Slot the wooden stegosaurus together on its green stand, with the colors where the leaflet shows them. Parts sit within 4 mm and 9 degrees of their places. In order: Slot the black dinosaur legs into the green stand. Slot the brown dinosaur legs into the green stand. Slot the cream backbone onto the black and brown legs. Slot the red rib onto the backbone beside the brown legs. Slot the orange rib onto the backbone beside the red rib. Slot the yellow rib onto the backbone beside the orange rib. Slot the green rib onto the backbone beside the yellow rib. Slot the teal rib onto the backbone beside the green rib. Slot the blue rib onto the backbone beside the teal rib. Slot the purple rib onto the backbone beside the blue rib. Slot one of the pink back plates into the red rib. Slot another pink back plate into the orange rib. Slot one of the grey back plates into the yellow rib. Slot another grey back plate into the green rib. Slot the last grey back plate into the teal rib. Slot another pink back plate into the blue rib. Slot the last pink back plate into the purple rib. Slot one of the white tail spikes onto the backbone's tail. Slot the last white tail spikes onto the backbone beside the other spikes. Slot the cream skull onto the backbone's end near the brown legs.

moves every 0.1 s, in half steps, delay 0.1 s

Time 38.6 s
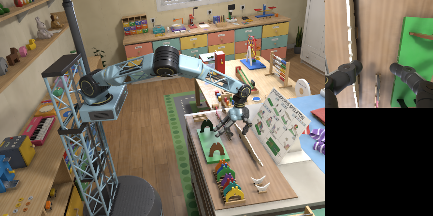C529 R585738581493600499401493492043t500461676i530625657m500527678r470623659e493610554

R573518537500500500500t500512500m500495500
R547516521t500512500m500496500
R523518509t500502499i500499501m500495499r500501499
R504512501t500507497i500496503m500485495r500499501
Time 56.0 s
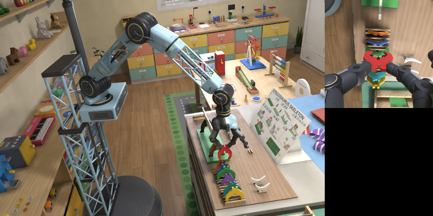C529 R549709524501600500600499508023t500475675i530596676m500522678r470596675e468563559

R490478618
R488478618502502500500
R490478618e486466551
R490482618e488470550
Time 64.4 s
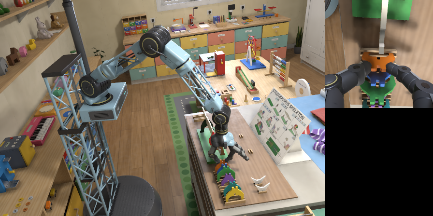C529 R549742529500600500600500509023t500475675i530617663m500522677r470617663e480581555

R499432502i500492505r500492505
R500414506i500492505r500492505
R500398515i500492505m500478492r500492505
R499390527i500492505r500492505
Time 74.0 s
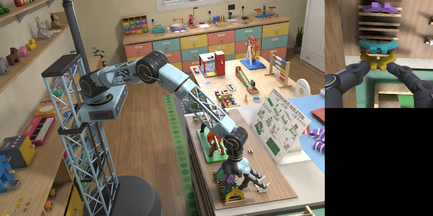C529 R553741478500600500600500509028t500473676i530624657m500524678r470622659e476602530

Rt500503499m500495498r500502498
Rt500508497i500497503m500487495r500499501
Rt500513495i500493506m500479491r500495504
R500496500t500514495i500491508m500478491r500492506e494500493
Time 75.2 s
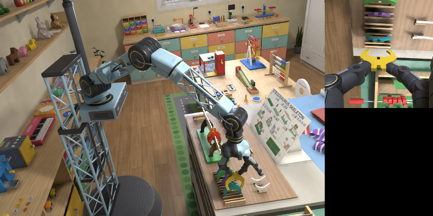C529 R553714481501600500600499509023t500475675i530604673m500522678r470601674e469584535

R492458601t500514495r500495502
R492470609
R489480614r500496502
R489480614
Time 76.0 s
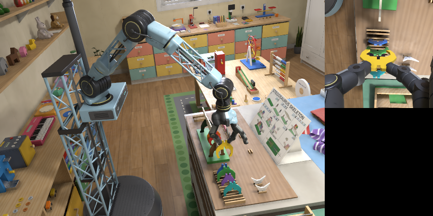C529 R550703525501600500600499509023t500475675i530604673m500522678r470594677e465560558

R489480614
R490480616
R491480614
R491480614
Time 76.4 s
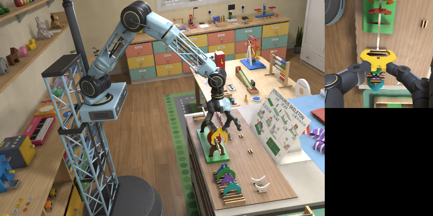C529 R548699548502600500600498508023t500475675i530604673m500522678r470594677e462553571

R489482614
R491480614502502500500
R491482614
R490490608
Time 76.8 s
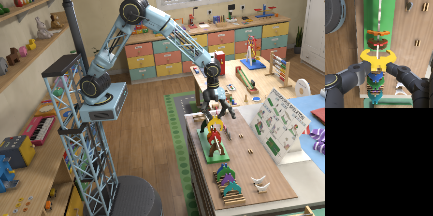C529 R546695571502600501600498507023t500475675i530604673m500522678r470594677e460547582

R491524589
R493560564
R498582532
R500578510
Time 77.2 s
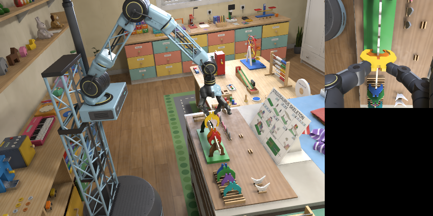C529 R545704585502600501600498507023t500475675i530604673m500522678r470594677e465550588

R500558500
R500538500
R500516500
R498506500
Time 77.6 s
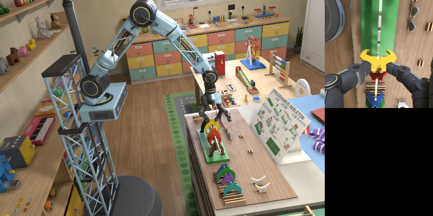C529 R545713585502600501600498508023t500475675i530604673m500522678r470594677e470554587

hold
hold
hold
R500502500
R500506500
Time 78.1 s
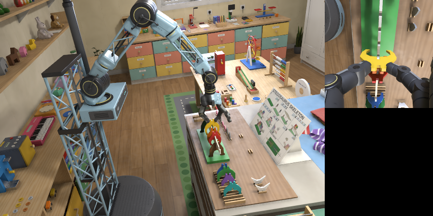C529 R545714585502600501600498508023t500475675i530604673m500522678r470594677e470554587

R500510500
R500512498500502500500
R500510498
R500510500
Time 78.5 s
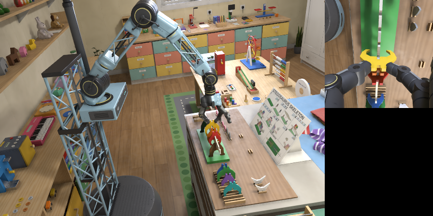C529 R545716585502600501600498507023t500475675i530604673m500522678r470594677e471556587

R500510500
R500512500
R500512500
R500512500
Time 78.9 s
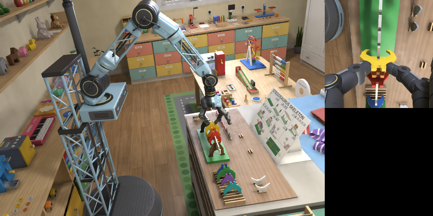C529 R545718585502600501600498507023t500475675i530604673m500522678r470594677e473557587

R500510500
R500510498
R500510498
R500510500
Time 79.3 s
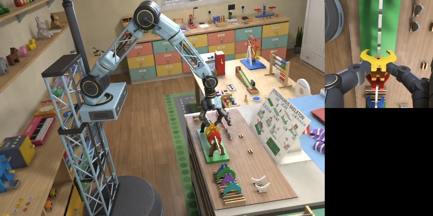C529 R545720585502600501600498507023t500475675i530604673m500522678r470594677e474558587

R500510500
R500512500
R500512500
R500510500
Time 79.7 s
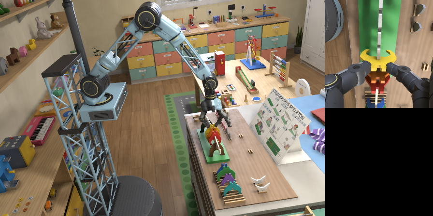C529 R545723585502600501600498507023t500475675i530604673m500522678r470594677e475560587

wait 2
Rt500511496i500503498m500482494
Rt500504499i500501499m500493498
Rt500499500i500501500m500500501
Rm500501500
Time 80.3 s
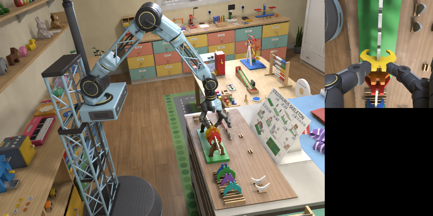C529 R545723585502600501600498507025t500475676i530603674m500523678r470594677e475560587

Rt500499500i500502499
Rt500499500m500500499
Rt500497500i500501500m500502499r500502499
Rt500497500i500501499m500503500
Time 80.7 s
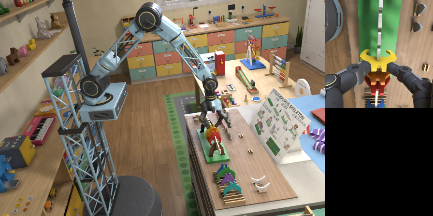C529 R545723585502600501600498507028t500473676i530605672m500524678r470594677e475560587

Rm500503500
Rt500499500i500508494r500511494
R500496500t500499500i500515489m500502500r500517490
R500482494t500497500i500514490m500504500r500516490
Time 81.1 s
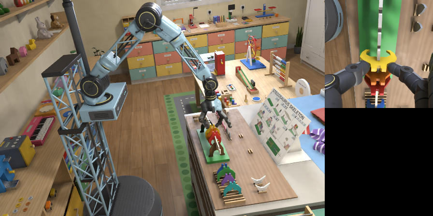C529 R545723585502600501600498507033t500470676i530604673m500527678r470601673e475560587

R499466482i500517487r500515489
R502474450i500515489r500512491
R506496418
R509514397500498502500i500505495r500505496
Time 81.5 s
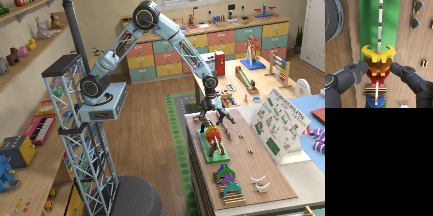C529 R545719579502600501600498507040t500468676i530620662m500531678r470620660e473558582

R510516392i500504497r500503497e503526431
R508514393r500503498e501526432
R508514393t500499500e500526436
R508516393498500500500e501528440
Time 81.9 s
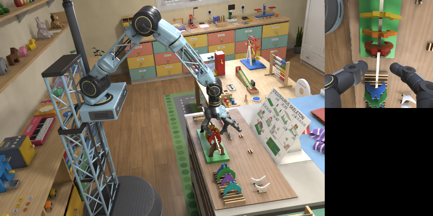C529 R547722557501600501600499508040t500467676i530625657m500531678r470625656e473564568

R509516395e500530442
R509514395
R508514393
R509514395
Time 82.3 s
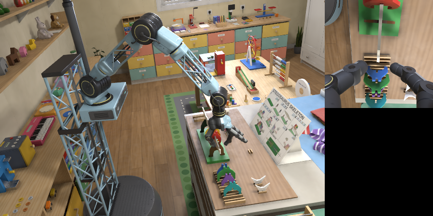C529 R549725536501600501600499508041t500467676i530625657m500531678r470625657e473570556

R508514399
R507512412
R504510427498498500500
R505514455
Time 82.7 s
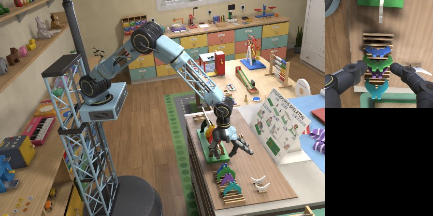C529 R550728517500600501600500508041t500467676i530625657m500531678r470625657e473577547

R503516479
R501514496
hold
hold
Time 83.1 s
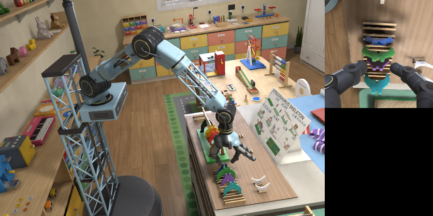C529 R550730512500600500600500509041t500467676i530625657m500531678r470625657e474580545

hold
R500514500
R500530500
R500542500
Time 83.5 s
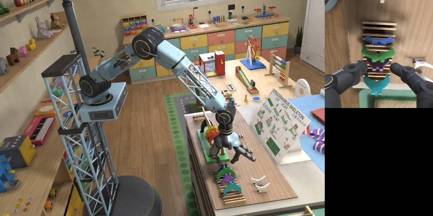C529 R550733512500600500600500509041t500467676i530625657m500531678r470625657e475582545

R500540500
R500528500
R498518500
R500510500
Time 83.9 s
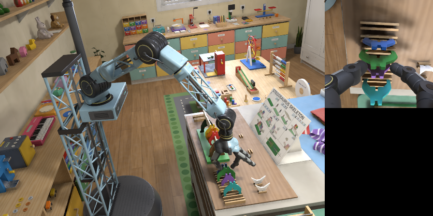C529 R550739512500600500600500509041t500467676i530625657m500531678r470625657e477586544

hold
hold
Rt500502500m500498500
Rt500505500m500495500
hold
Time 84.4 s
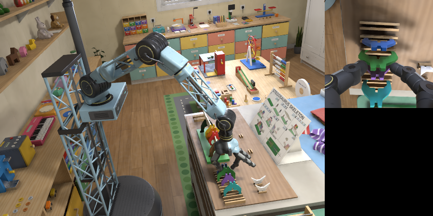C529 R550740512500600500600500509037t500468676i530625657m500529678r470625657e477586544

Rt500505500m500495500
Rt500505500m500495500
Rt500505500m500495500
Rt500505500m500495500
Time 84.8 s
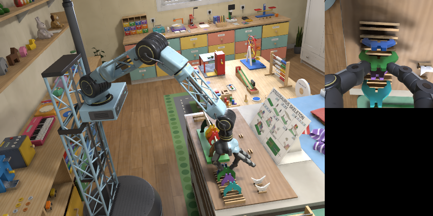C529 R550740512500600500600500509026t500474676i530625657m500524678r470625657e477586544

Rt500503499i500499501m500495498r500499501
Rt500508497i500496504m500487495r500496503
Rt500513495i500493506m500479491r500492507
R500496500t500513495i500491507m500479492r500493506
R498480500t500514495i500491507m500478492r500492506
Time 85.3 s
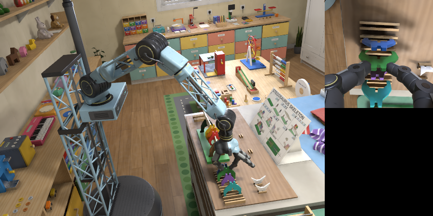C529 R550740512500600500600500509024t500475676i530618663m500522678r470620661e477586544

R498460500i500494504r500492506
R499436504i500497502r500492505
R500418508r500492505
R500404516r500492505
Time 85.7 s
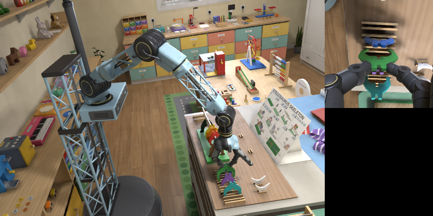C529 R550731513500600500600500509023t500475675i530606672m500522678r470609669e473578546

R497398528r500492505
R495402547
R495410563
R493426580
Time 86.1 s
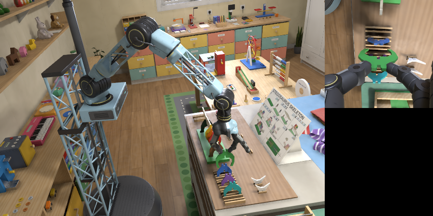C529 R550711519501600500600499509023t500475675i530605672m500522678r470601674e466564554

R494440590502500500500
R492456601
R491468605
R492480609
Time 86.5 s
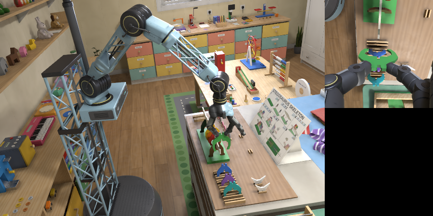C529 R548699538502600500600498509023t500475675i530605672m500522678r470600674e462554565

R492486609500502500500
R490488610
R490486610
R491486612502500500500
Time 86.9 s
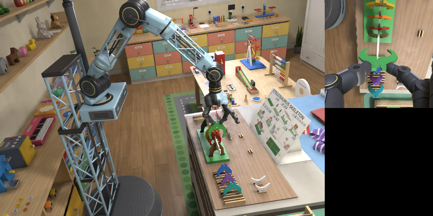C529 R547696560502600500600498508023t500475675i530605672m500522678r470600674e460549577

R492488609
R490496610
R492506607500500500500
R493536588
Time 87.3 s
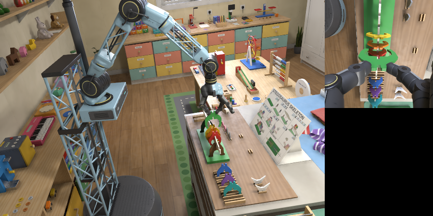C529 R545695582502600500600498508023t500475675i530605672m500522678r470600674e460545588

R493564564
R496578532502500500500
R501572512
R498552500
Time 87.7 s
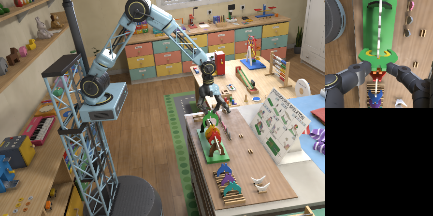C529 R544707593502600500600498507023t500475675i530605672m500522678r470600675e467551591

R500534498
R500516498
Re502504493
hold
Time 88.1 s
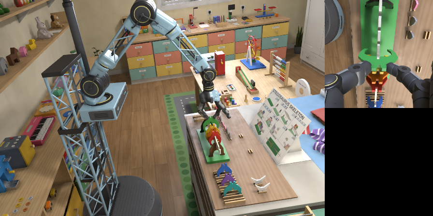C529 R544713593503600501600497508023t500475675i530605672m500522678r470600675e470553590

hold
hold
R500502500
R500506500
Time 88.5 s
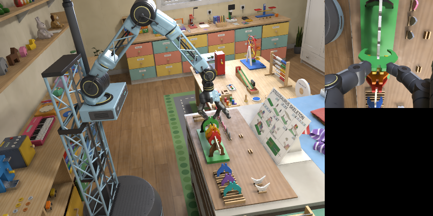C529 R544713593503600501600497508023t500475675i530605672m500522678r470600675e470554590

R500510498
R500512500500502500500
R500512500
R500510500
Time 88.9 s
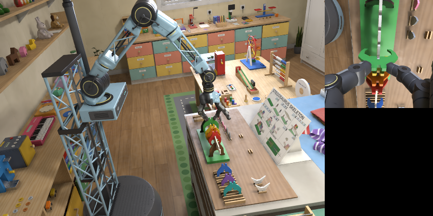C529 R544716593503600501600497507023t500475675i530605672m500522678r470600675e471555590

R500510498
R500510498
R500510500
R500510500
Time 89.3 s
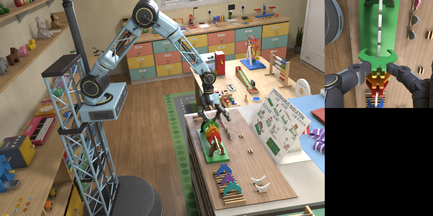C529 R544718593503600501600497507023t500475675i530605672m500522678r470600675e472556590

R500512500
R500512500
R500512500
R500510500
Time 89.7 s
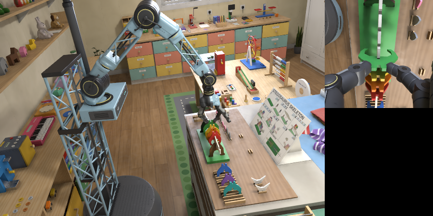C529 R544720593503600501600497507023t500475675i530605672m500522678r470600675e474557590

R500510500
R500510500
R500510500
hold
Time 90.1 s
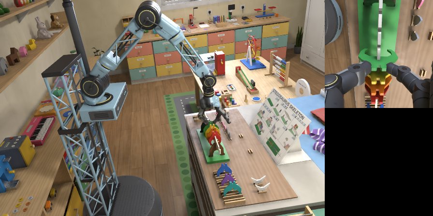C529 R544722593503600501600497507023t500475675i530605672m500522678r470600675e475559590

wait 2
Rm500479492
Rt500506498i500501499m500490497
Rt500499500i500501500m500499500
Rm500501500
Ri500502499
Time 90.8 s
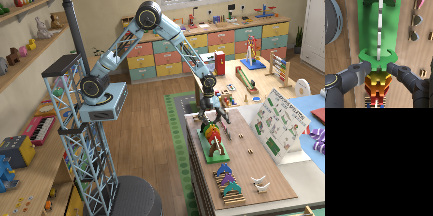C529 R544723593503600501600497507026t500474676i530604673m500523678r470600675e475559590

Rt500499500m500500499
Rt500498500m500501500r500502499
Rt500497500i500501500m500503500
Rt500497500
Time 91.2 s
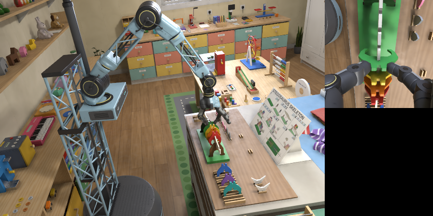C529 R544723593503600501600497507029t500473676i530606672m500525678r470601674e475559590

Rt500499500i500505497r500506496
Ri500511492r500512492
R500488492t500497500i500509493m500504500r500517488
R501470481t500496500i500508494r500514490
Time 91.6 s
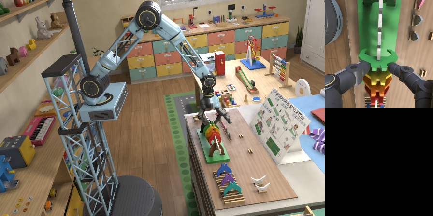C529 R544723593503600501600497507033t500471676i530613667m500527678r470610669e474558590

R504468451i500509492r500511492
R508488416i500508493r500506495
R509508388499500502500r500503497
R511516380
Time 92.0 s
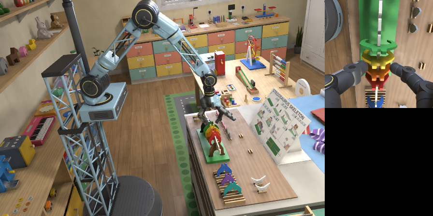C529 R545719581503600500600497507040t500467676i530620662m500531678r470623659e472558582

R510512382i500505496r500502498
R508512383500498500500r500504496
R510512382i500504496
R510514384
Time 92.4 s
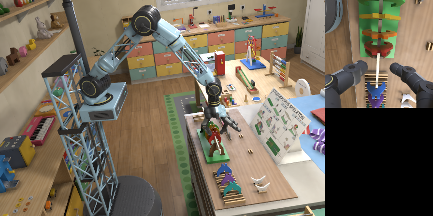C529 R547721557502600500600498508040t500467676i530623658m500531678r470622660e473563568

R510514384
R510514384500500500500
R510514382
R510514382e496542433
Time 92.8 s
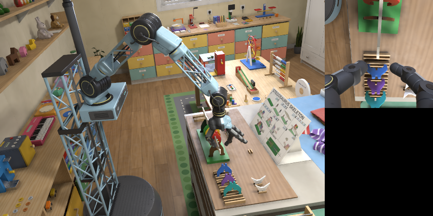C529 R549724534501600501600499508040t500467676i530625657m500531678r470622660e472571554

R510512382498500500500e494544435
R508512383
R510514384
R510514384500500500500
